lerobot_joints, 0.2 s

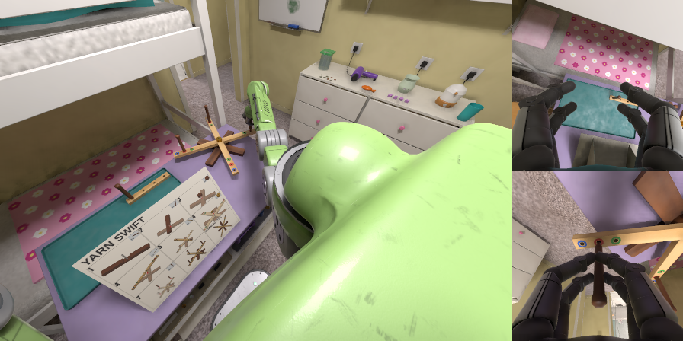R joints 43 51 19 31 30 -88 -76, 624 -671 153, 37 -24 -90, 51 86 -2, 0, tips 18 -9 146, 18 4 146, -18 13 147, -18 -13 147. L joints 0 49 70 16 44 -125 149, 722 191 481, 57 0 -82, 20 -97 14, 65, tips 18 40 146, 18 -41 146, -18 -41 147, -18 41 146. Torso joints 666. Base. Head -50 52. Camera 83 -60 745, 39 -47 -79, -77 -64 0
{"right_j1.pos": 42.6, "right_j2.pos": 50.6, "right_j3.pos": 19.3, "right_j4.pos": 30.5, "right_j5.pos": 30.3, "right_j6.pos": -88.3, "right_j7.pos": -76.3, "right_grip.pos": 0, "right_thumb_x.pos": 18.4, "right_thumb_y.pos": -9.1, "right_thumb_z.pos": 145.6, "right_index_x.pos": 18.4, "right_index_y.pos": 3.8, "right_index_z.pos": 146.2, "right_middle_x.pos": -18.4, "right_middle_y.pos": 12.6, "right_middle_z.pos": 146.9, "right_ring_x.pos": -18.4, "right_ring_y.pos": -12.6, "right_ring_z.pos": 146.8, "left_j1.pos": -0.5, "left_j2.pos": 49.4, "left_j3.pos": 70.4, "left_j4.pos": 15.8, "left_j5.pos": 44.0, "left_j6.pos": -125.4, "left_j7.pos": 148.9, "left_grip.pos": 52, "left_thumb_x.pos": 18.4, "left_thumb_y.pos": 40.5, "left_thumb_z.pos": 146.3, "left_index_x.pos": 18.4, "left_index_y.pos": -40.7, "left_index_z.pos": 146.1, "left_middle_x.pos": -18.4, "left_middle_y.pos": -41.0, "left_middle_z.pos": 146.8, "left_ring_x.pos": -18.4, "left_ring_y.pos": 40.7, "left_ring_z.pos": 146.1, "t1.pos": 665.5, "forward.pos": 0.0, "left.pos": 0.0, "turn_left.pos": 0.0, "pan.pos": -50.2, "tilt.pos": 52.0}

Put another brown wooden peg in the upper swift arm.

{"right_j1.pos": 42.7, "right_j2.pos": 50.2, "right_j3.pos": 18.5, "right_j4.pos": 30.7, "right_j5.pos": 30.1, "right_j6.pos": -86.6, "right_j7.pos": -77.1, "right_grip.pos": 0, "right_thumb_x.pos": 18.4, "right_thumb_y.pos": -6.1, "right_thumb_z.pos": 144.5, "right_index_x.pos": 18.4, "right_index_y.pos": 0.2, "right_index_z.pos": 144.6, "right_middle_x.pos": -18.4, "right_middle_y.pos": 7.0, "right_middle_z.pos": 145.0, "right_ring_x.pos": -18.4, "right_ring_y.pos": -6.8, "right_ring_z.pos": 145.0, "left_j1.pos": -0.4, "left_j2.pos": 49.4, "left_j3.pos": 70.4, "left_j4.pos": 15.8, "left_j5.pos": 44.0, "left_j6.pos": -125.4, "left_j7.pos": 148.9, "left_grip.pos": 52, "left_thumb_x.pos": 18.4, "left_thumb_y.pos": 40.6, "left_thumb_z.pos": 146.3, "left_index_x.pos": 18.4, "left_index_y.pos": -41.0, "left_index_z.pos": 146.1, "left_middle_x.pos": -18.4, "left_middle_y.pos": -41.2, "left_middle_z.pos": 146.8, "left_ring_x.pos": -18.4, "left_ring_y.pos": 41.0, "left_ring_z.pos": 146.1, "t1.pos": 665.5, "forward.pos": -0.1, "left.pos": -0.2, "turn_left.pos": 0.0, "pan.pos": -50.2, "tilt.pos": 52.0}
